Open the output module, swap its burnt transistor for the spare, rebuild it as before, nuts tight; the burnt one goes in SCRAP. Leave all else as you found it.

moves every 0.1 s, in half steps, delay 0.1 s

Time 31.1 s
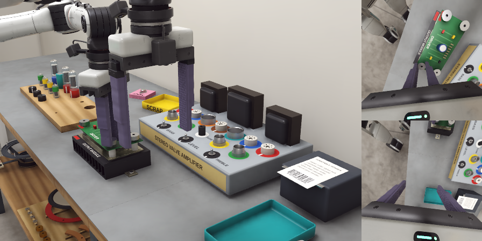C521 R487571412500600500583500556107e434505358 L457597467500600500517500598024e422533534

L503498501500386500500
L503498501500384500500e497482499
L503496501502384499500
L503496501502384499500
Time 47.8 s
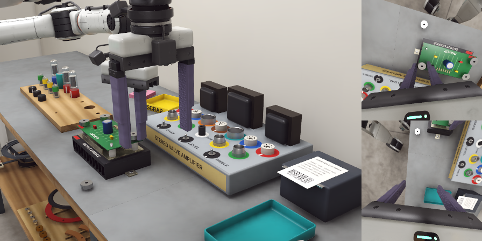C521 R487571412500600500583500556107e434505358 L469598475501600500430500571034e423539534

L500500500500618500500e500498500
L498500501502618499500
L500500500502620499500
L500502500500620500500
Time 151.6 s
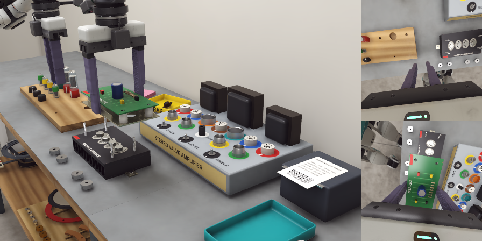C521 R462574466500600500583500557091e436501395 L409576529502600501557500418033e360537579

R466510571 L455488545498500504500
R470522566
R474536556
R478546547
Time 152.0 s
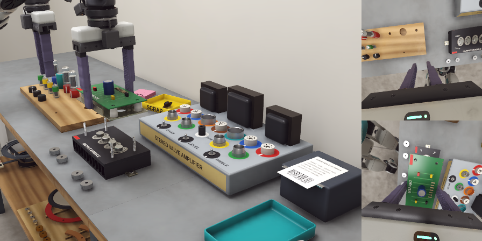C521 R455580480500600500582500557091e434505408 L404575535500600500557500418034e352538580

R481550541
R484552534
R491548520
R497540507
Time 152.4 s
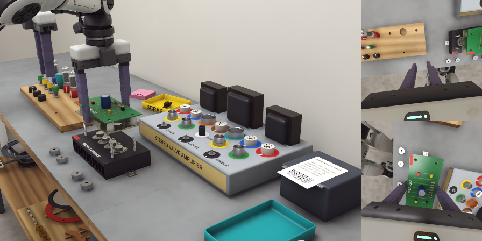C521 R452591487500600500582500557091e434511415 L404575535500600500557500418034e352538580

R498520501
hold
R500496500
hold
R500498500
R500504500
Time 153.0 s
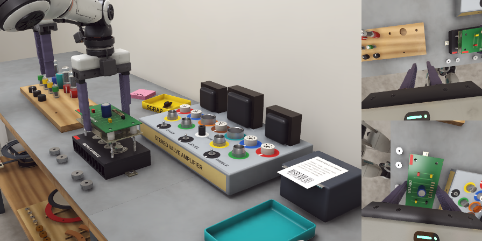C521 R452595487500600500582500557091e435512416 L404575535500600500557500418034e352538580

R500510500
R499516498e499502503
R499518498e499502503
R500524500
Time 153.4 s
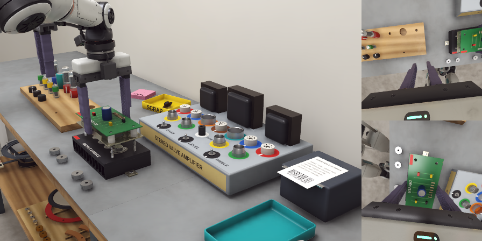C521 R451598487500600500582500557091e435513416 L404575535500600500557500418034e352539580

R500526500
R500526500
R500524500
R500514500
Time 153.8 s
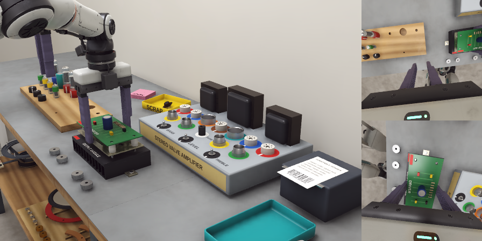C521 R452604487500600500582500557091e436517417 L404575535500600500557500418034e352539580

hold
hold
R500502500500500500516
hold
hold
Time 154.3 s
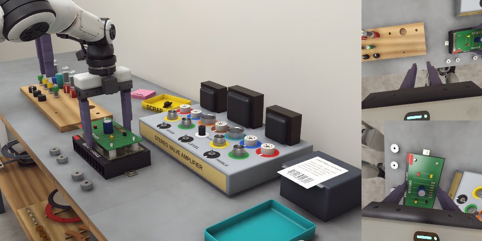C521 R452605487500600500582500557093e436517417 L404575535500600500557500418034e352538580

hold
hold
hold
R500468500
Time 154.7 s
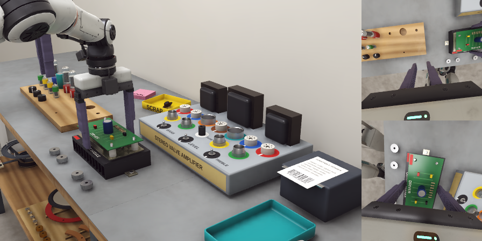C521 R452606487500600500582500557108e436517417 L404575535500600500557500418034e352539580

R500438500
R501424497
R504428491 L503500493500498500500
R519444459 L520508457500484500500
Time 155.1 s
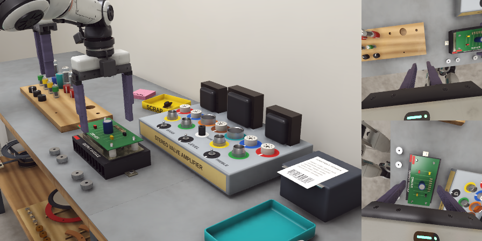C521 R452591487500600500582500557108e434511414 L404575534500600500557500418034e353538580

R536460426e511466434 L541516418500470500500
R548472406500500500500 L551518397501464502500e619470479
R547476402 L550518395500462500500e621468467
R547478402 L549518398499462498500e616472455
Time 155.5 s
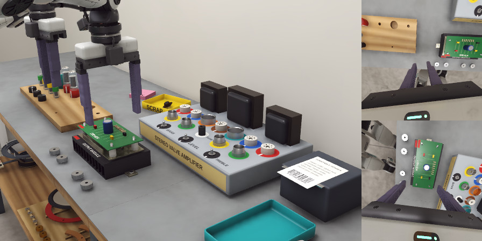C521 R461584468500600501582499557108e437504397 L413578514499600501576501435034e376533575

R547476402 L551518397499462498500e610476450
R549478401 L551520397499462498500e608478435
R549478401 L551518397499462498500e599482428
R548476404 L551518397499462498500e590484422
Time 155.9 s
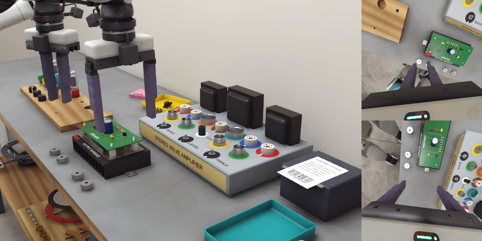C521 R471579447500600501582499557108e438503379 L424583492499600501591501459034e400528561

R547476402 L551518397499462498500e582484416
R549478401 L551518397499462498500
R549478401 L551518397497462499500
R547478402 L551520397496462498500
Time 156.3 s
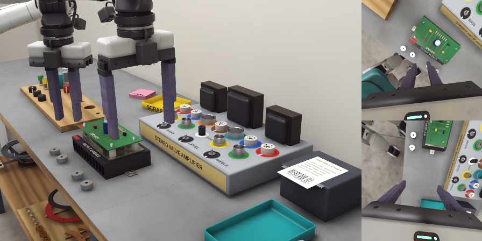C521 R482574425500600501582499557108e436504365 L435587469499600501599501486034e417526541

R545478410 L552524402499462498500
R527486445 L542542417499460498500
R509496480 L531566440499458498500e524520445
L519584469498458497500
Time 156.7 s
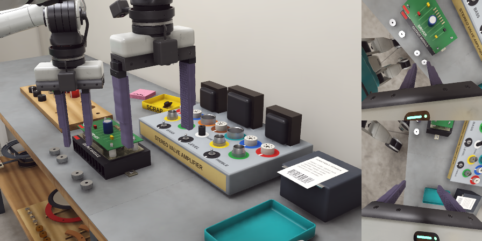C521 R488571412500600501582499557108e435506358 L443596451499600501599501516034e425528523

L509586492498462497500
L503556501499478498500
hold
hold
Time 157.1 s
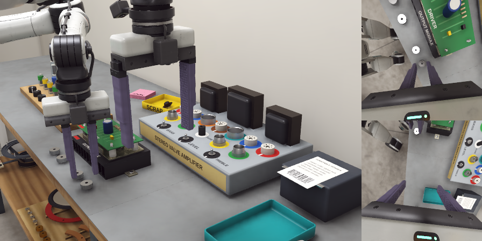C521 R488571412500600500582500557108e435505359 L444608450500600501594500533034e427534522

hold
hold
hold
L501512502498500501500
L503524501
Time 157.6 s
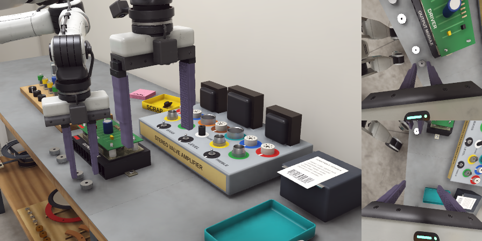C521 R488571412500600500582500557108e435505359 L444609450500600500594500533034e426534523

L503526501
L500520500
L499520498
L500518500
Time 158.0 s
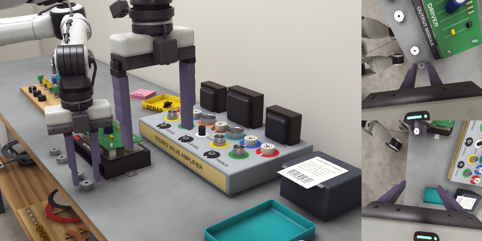C521 R488571412500600500582500557108e435505359 L444614450499600500594501533034e427537523

L500510500
hold
hold
L500500500499500498466
hold
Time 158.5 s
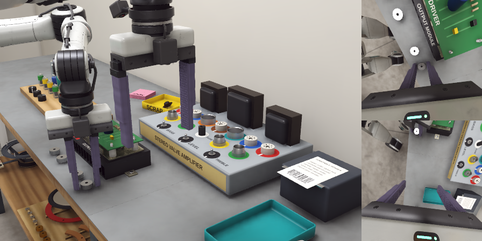C521 R488571412500600500582500557108e435505359 L444615450500600500594500533034e427538523

hold
hold
hold
hold
L500478500500476500500
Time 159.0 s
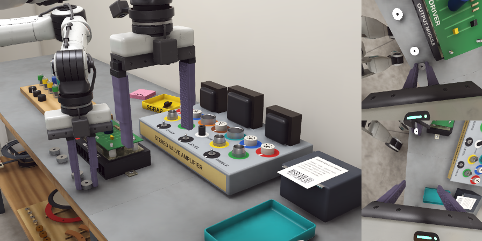C521 R488571412500600500582500557108e435505359 L444616450500600499594500533024e427538523

L500454500501448502500e497468499
L500440500501424502500e496460500
L500438500500408500500e494460499
L501438502500400500500e491454501
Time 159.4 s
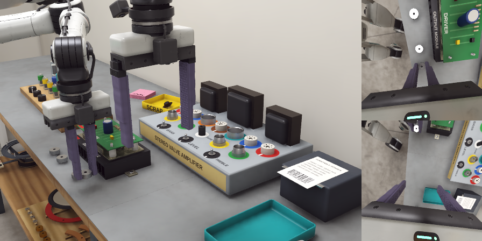C521 R488571412500600500582500557108e435505359 L444606450500600500571500570024e426530523

L502440503499398503500
L506448510499398503500
L512460519500398500500
L520474528500398500500e486472516
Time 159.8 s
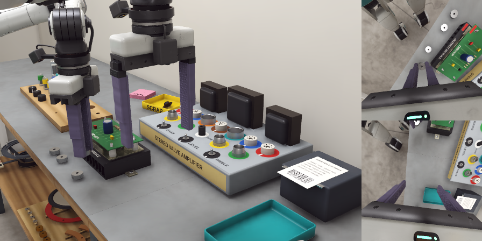C521 R488571412500600500582500557108e435505359 L445593452500600499503501600024e424523524

L528486537500400500500e485476521
L533494545498400501500e485484526
L535498549500398500500
L533502545501398502500
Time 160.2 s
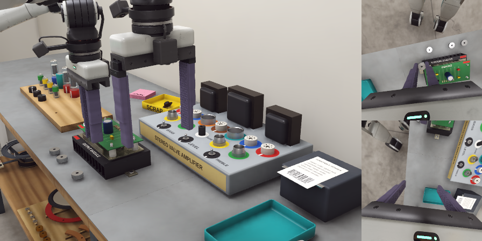C521 R488571412500600500582500557108e435505359 L453591461500600499426500567024e420519530

L528506537500400500500
L518516524500400500500e492490510
L508520509500406500500e496488500
L503514501500440500500
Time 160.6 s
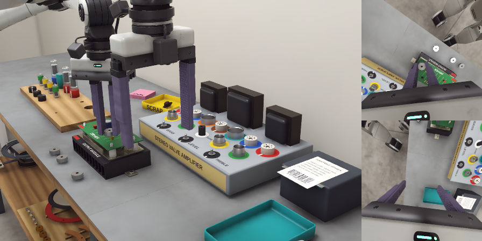C521 R488571412500600500582500557108e435505359 L457593467500600499400500507024e419517532

hold
hold
L498500501500500500500
hold
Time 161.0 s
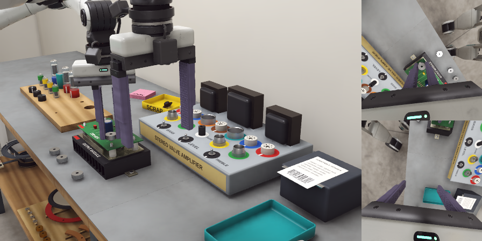C521 R488571412500600500582500557108e435505359 L457594467500600499401500489024e419517532

hold
L502504499
L501510497502500499500
L499516498
L500518500
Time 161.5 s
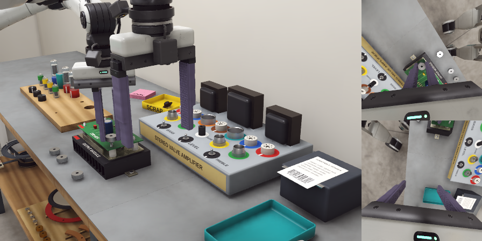C521 R488571412500600500582500557108e435505359 L457596467500600500401500489024e420518531

L500512500
hold
hold
L500502500500548500500
L500504500500598500500
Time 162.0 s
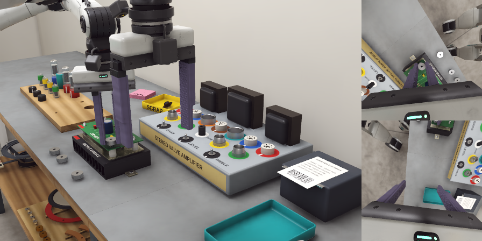C521 R488571412500600500582500557108e435505359 L457597467500600500400500494023e420519531

L501502502500616500500e506518501
L501502502500616500500
L503502501500616500500
L503502501500616500500e504514500
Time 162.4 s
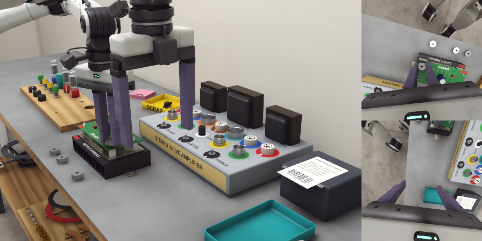C521 R488571412500600500582500557108e435505359 L457597467500600500430500571023e421523533

L503502501500616500500
L503502501502618499500
L502502499502618499500e503512501
L502502499500616500500
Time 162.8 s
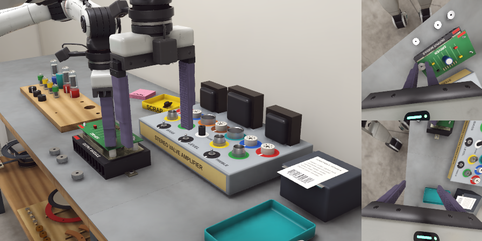C521 R488571412500600500582500557108e435505359 L456597467500600500510500600023e421526533

L502502499500616500500
L502502499500618500500e503512501
L502502499500618500500
L502502499500616500500
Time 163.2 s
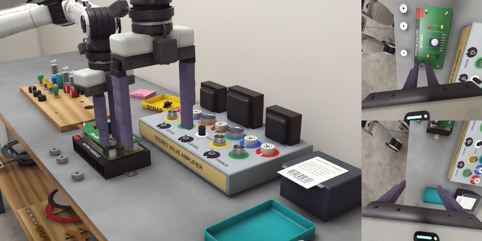C521 R488570412500600500582500557108e435505359 L457597467500600500583500556023e422529533

L502502499500616500500e502508499
L501502497500616500500
L501502497500616500500
L501502497500616500500e501510502
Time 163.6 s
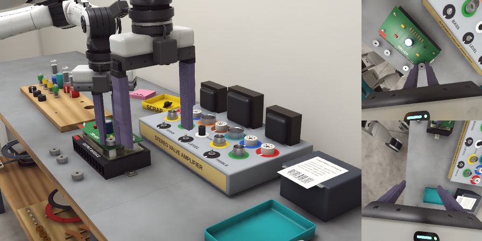C521 R488571412500600500582500557108e435505359 L457598467500600501596500473023e422532533

L501502497500616500500
L501502497500618500500
L499502498498618501500e502508499
L499502498498616501500
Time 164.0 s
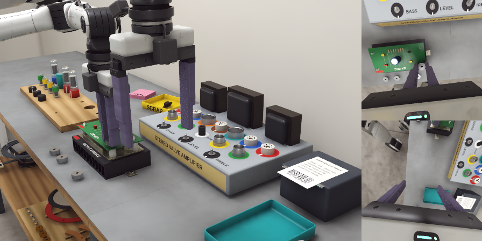C521 R488571412500600500582500557108e435505359 L457598467500600501540500408023e423533533

L499502498500616500500
L499502498500616500500e502508499
L500502500500616500500
L500504500501608502511
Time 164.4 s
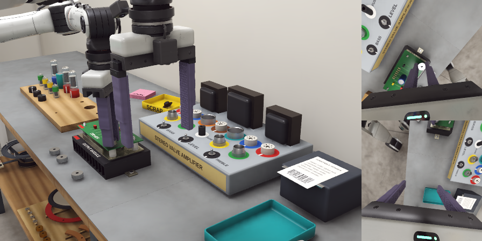C521 R488571412500600500582500557108e435505359 L457598467500600500456500410023e423535534

L500504500501568502500
L500502500500524500500
L500502500500504500500
hold
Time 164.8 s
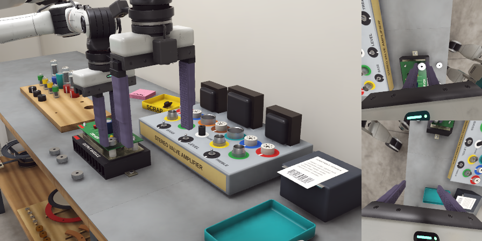C521 R488571412500600500582500557108e435505359 L457598467500600500423500436034e423536533

R500500500 L500500500
L500500500500492500500e498490501
L500500500500450500500
L500500500500406500500
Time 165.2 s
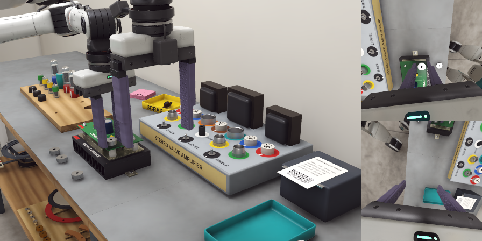C521 R488571412500600500582500557108e435505359 L457598467500600500434500425034e423535533

L500500500500386500500
L500500500500382500500e498490501
L500500500500382500500
L500500500500382500500
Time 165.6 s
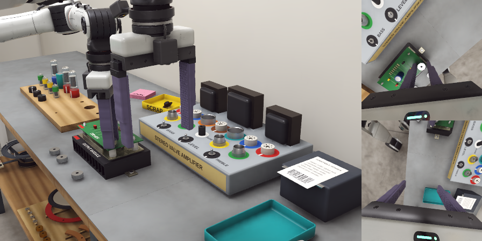C521 R488571412500600500582500557108e435505359 L457598467500600500515500401034e423534533

L500500500500382500500e498492501
L500500500500382500500
L500500500500380500500e499488498
L500500500500380500500
